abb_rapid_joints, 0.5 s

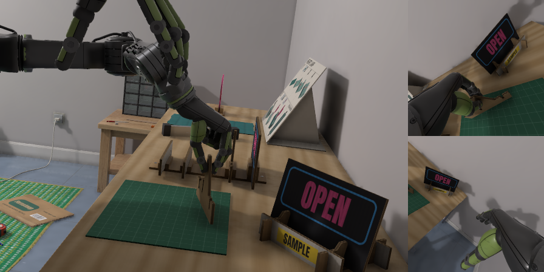R joints 6 115 24 96 110 -79 16, 404 -431 325, 0 0 -100, 100 0 0, 96, tips 15 -12 123, 21 106 124, 4 106 125, -13 107 122, -28 104 102. L joints 94 13 -87 90 53 -90 85, 555 -11 102, 7 0 -100, -99 -15 -7, 1, tips 15 -38 124, 24 -53 126, 7 -54 125, -10 -43 56, -22 -42 51. Torso joints 291. Base. Camera 454 -1019 392, 8 97 -22, 99 -6 11
T_ROB_R: MoveAbsJ [5.9,114.5,24.5,96.1,110.1,-79.5,15.8], vmax, fine, tool0;
T_ROB_R: g_MoveTo 96.0;
T_ROB_R: Set_thumb [14.9,-12.0,123.1];
T_ROB_R: Set_index [21.1,105.6,124.2];
T_ROB_R: Set_middle [3.9,106.3,125.3];
T_ROB_R: Set_ring [-12.5,106.7,121.6];
T_ROB_R: Set_little [-28.1,104.3,102.2];
T_ROB_L: MoveAbsJ [93.5,12.9,-86.8,90.1,52.7,-90.0,84.7], vmax, fine, tool0;
T_ROB_L: g_MoveTo 1.2;
T_ROB_L: Set_thumb [15.1,-37.6,124.4];
T_ROB_L: Set_index [23.6,-53.4,125.7];
T_ROB_L: Set_middle [6.8,-54.2,125.0];
T_ROB_L: Set_ring [-10.3,-42.9,56.0];
T_ROB_L: Set_little [-21.9,-41.9,50.7];
Set_torso [290.7];
Set_base [0.0,0.0,0.0];

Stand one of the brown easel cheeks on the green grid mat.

T_ROB_R: MoveAbsJ [5.8,114.5,24.5,96.0,110.1,-79.4,15.7], vmax, fine, tool0;
T_ROB_L: MoveAbsJ [92.3,12.6,-87.3,89.8,51.8,-89.7,85.7], vmax, fine, tool0;
T_ROB_L: g_MoveTo 0.0;
T_ROB_L: Set_thumb [16.9,-51.5,119.9];
T_ROB_L: Set_index [21.8,-45.5,122.7];
T_ROB_L: Set_middle [6.1,-48.1,122.0];
T_ROB_L: Set_ring [-10.6,-42.4,55.7];
T_ROB_L: Set_little [-21.5,-41.9,50.6];
